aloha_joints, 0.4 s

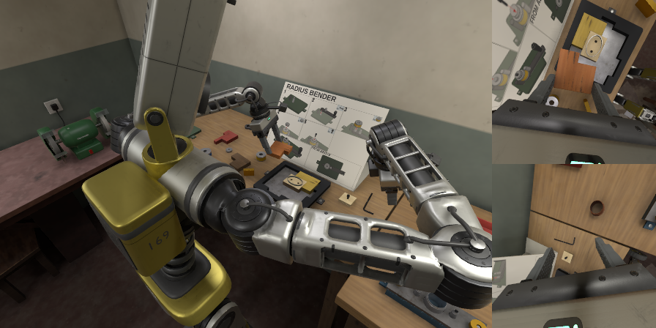R joints 104 71 -98 116 -105 81 107, 463 -332 185, 39 -11 -91, -81 -51 -29, 78. L joints 68 34 -62 99 -103 87 -21, 482 82 134, 14 -32 -94, -98 -20 -8, 70. Torso joints 481. Base. Camera -163 -442 702, 54 57 -62, 69 -72 -6
[1.192, 0.592, -1.081, 1.730, -1.798, 1.522, -0.358, 0.64, 1.818, 1.242, -1.716, 2.023, -1.827, 1.405, 1.860, 0.71, 0.481, 0.000, 0.000, 0.000]

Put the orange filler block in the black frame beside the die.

[1.127, 0.489, -1.097, 1.510, -1.718, 1.438, -0.665, 0.52, 1.819, 1.243, -1.716, 2.024, -1.827, 1.406, 1.860, 0.71, 0.481, 0.000, 0.000, 0.000]
